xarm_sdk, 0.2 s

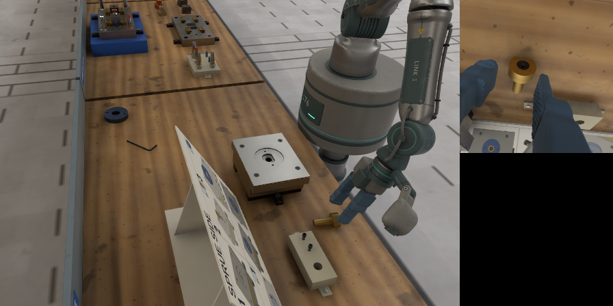R 338 507 900, 39 -3 -92, 20 98 5, 48. Base. Camera 817 983 1584, -27 -73 -63, -95 31 4
arm.set_servo_cartesian([338.1, 507.0, 899.9, 176.9, 22.6, 167.1])
arm.set_gripper_position(450)
base.move(0.0, 0.0, 0.0)

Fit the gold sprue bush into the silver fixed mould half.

arm.set_servo_cartesian([343.7, 505.3, 886.4, 176.9, 22.6, 167.1])
base.move(0.0, -0.1, 0.0)
